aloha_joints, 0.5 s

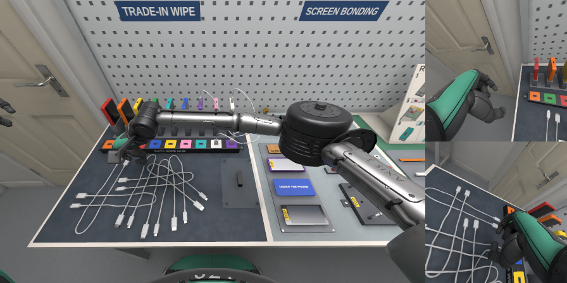R joints 82 -3 -92 79 70 -49 15, 406 251 71, -1 2 -100, 32 95 2, 9, tips 18 30 106, 18 64 108, 6 43 74, -10 40 66, -22 39 60. L joints 122 108 -98 115 76 -73 48, 415 498 254, 17 -23 -96, -82 -57 0, 26, tips 15 -19 124, 15 -76 125, 6 -44 75, -10 -40 66, -21 -39 60. Torso joints 286. Base. Head 0 43. Camera 118 0 489, 67 0 -74, 0 -100 0
[2.129, 1.887, -1.705, 2.014, 1.318, -1.266, 0.842, 0.27, 0.015, -0.019, 0.124, 0.015, -0.076, 0.125, 0.006, -0.044, 0.075, -0.010, -0.040, 0.066, -0.021, -0.039, 0.060, 1.433, -0.051, -1.606, 1.379, 1.214, -0.858, 0.256, 0.09, 0.018, 0.030, 0.106, 0.018, 0.064, 0.108, 0.006, 0.043, 0.074, -0.010, 0.040, 0.066, -0.022, 0.039, 0.060, 0.286, 0.000, 0.000, 0.000, -0.001, 0.756]

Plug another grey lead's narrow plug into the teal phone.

[2.128, 1.887, -1.706, 2.013, 1.318, -1.265, 0.842, 0.27, 0.015, -0.018, 0.124, 0.015, -0.076, 0.125, 0.006, -0.044, 0.075, -0.010, -0.040, 0.066, -0.021, -0.039, 0.060, 1.408, -0.052, -1.607, 1.369, 1.191, -0.852, 0.254, 0.09, 0.018, 0.030, 0.106, 0.018, 0.064, 0.107, 0.006, 0.043, 0.074, -0.010, 0.040, 0.067, -0.021, 0.039, 0.059, 0.286, 0.000, 0.000, 0.000, 0.000, 0.755]
